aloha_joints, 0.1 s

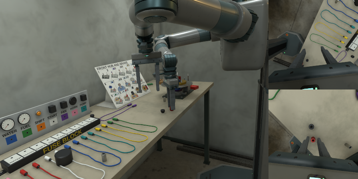R joints 85 0 -108 115 -103 76 85, 382 95 25, 0 0 -100, 52 -85 0, 37. L joints 113 64 -114 135 -85 81 4, 428 313 184, 0 0 -100, 91 42 0, 70. Torso joints 709. Base. Camera 130 1095 394, 42 -88 -24, -91 -41 -9
[1.971, 1.112, -1.990, 2.360, -1.488, 1.406, 0.062, 0.55, 1.478, 0.006, -1.890, 2.001, -1.796, 1.323, 1.489, 0.29, 0.709, 0.000, 0.000, 0.000]

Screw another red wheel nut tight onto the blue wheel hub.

[1.971, 1.112, -1.990, 2.360, -1.488, 1.406, 0.062, 0.55, 1.479, 0.005, -1.889, 1.999, -1.794, 1.324, 1.488, 0.00, 0.709, 0.000, 0.000, 0.000]
